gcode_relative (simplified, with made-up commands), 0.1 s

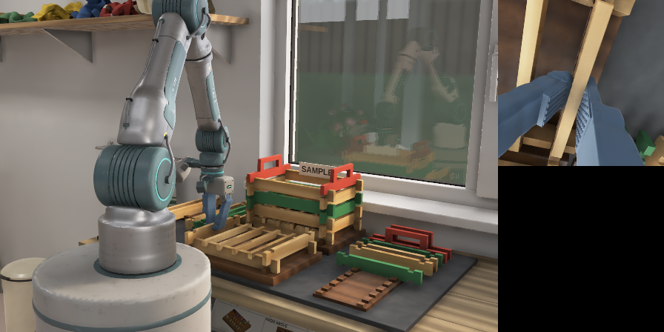R 366 292 76, 0 0 -100, -33 94 0, 11. Base. Camera -356 -987 526, 54 82 -18, 84 -55 1

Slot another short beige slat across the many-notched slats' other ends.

G91 G1 X-0.8 Y0.4 Z1.0 A0.0 B0.0 C0.0 S25.9
